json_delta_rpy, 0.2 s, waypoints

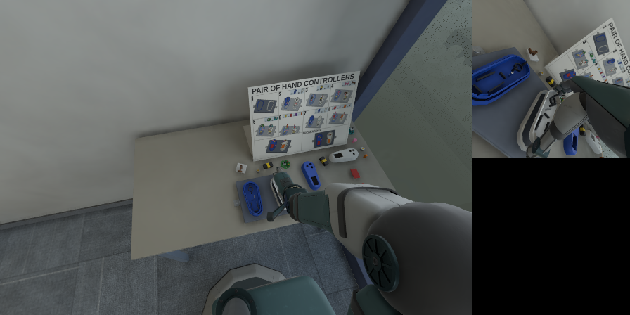R 178 468 45, 20 3 -98, 0 100 3, 96, tips 14 -19 119, 21 112 121, 4 112 123. Base. Head 77 60. Camera -46 238 764, 11 48 -87, 98 -22 0

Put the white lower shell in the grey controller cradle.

{"arm": {"position": {"x": -0.2, "y": 0.5, "z": -8.0}, "rotation": {"roll": 0.1, "pitch": 0.2, "yaw": -0.1}, "thumb": {"thumb_x": -0.9, "thumb_y": 6.9, "thumb_z": 2.0}, "index": {"index_x": -0.8, "index_y": -8.6, "index_z": 3.0}, "middle": {"middle_x": 0.6, "middle_y": -4.2, "middle_z": 1.0}}}
